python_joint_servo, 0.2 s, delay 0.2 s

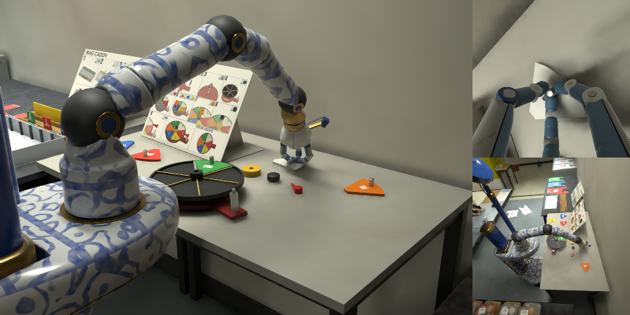R joints 4 65 7 67 28 22 125, 766 65 27, 48 26 -84, -73 -40 -55, 9, tips 0 -12 146, 12 6 146, -10 6 146. Torso joints 576. Base. Camera -428 -812 576, 68 64 -35, 68 -73 -2
arm.servo_j([0.070, 1.136, 0.124, 1.167, 0.490, 0.380, 2.180])
arm.gripper.move(0.009)
arm.move_thumb(0.000, -0.012, 0.146)
arm.move_index(0.012, 0.006, 0.146)
arm.move_middle(-0.010, 0.006, 0.146)
torso.move(0.576)
base.move(0.000, 0.000, 0.000)

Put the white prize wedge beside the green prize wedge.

arm.servo_j([0.076, 1.015, 0.113, 1.238, 0.482, 0.463, 2.175])
arm.gripper.move(0.000)
arm.move_thumb(0.000, -0.006, 0.144)
arm.move_index(0.004, 0.002, 0.142)
arm.move_middle(-0.004, 0.003, 0.142)
